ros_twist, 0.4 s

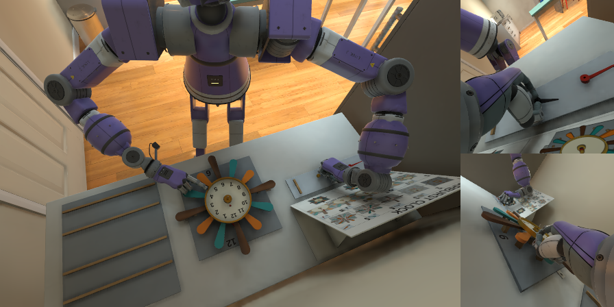R 355 -85 18, 22 48 -85, 35 77 52, 0, tips 33 78 95, 29 110 122, 5 40 64, -10 37 58. L 292 435 0, 0 0 -100, 88 48 0, 3, tips 18 -33 106, 19 -58 108, 6 -44 69, -10 -40 61. Base. Camera 625 34 785, -48 3 -88, 0 100 3

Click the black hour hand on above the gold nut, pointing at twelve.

right_twist: {linear: {x: 0.000, y: 0.000, z: 0.000}, angular: {x: 0.00, y: 0.00, z: 0.00}}
right_gripper: {position: 0.000}
right_thumb: {thumb_x: 0.000, thumb_y: 0.000, thumb_z: 0.000}
right_index: {index_x: 0.000, index_y: 0.004, index_z: -0.002}
right_middle: {middle_x: 0.000, middle_y: 0.000, middle_z: 0.000}
right_ring: {ring_x: 0.000, ring_y: 0.000, ring_z: 0.000}
left_twist: {linear: {x: 0.001, y: -0.006, z: 0.069}, angular: {x: 0.00, y: 0.00, z: 0.00}}
left_gripper: {position: 0.000}
left_thumb: {thumb_x: 0.000, thumb_y: 0.000, thumb_z: 0.000}
left_index: {index_x: 0.000, index_y: 0.000, index_z: 0.000}
left_middle: {middle_x: 0.000, middle_y: 0.000, middle_z: -0.004}
left_ring: {ring_x: 0.000, ring_y: -0.003, ring_z: -0.002}
cmd_vel: {linear: {x: 0.000, y: 0.000}, angular: {z: 0.000}}
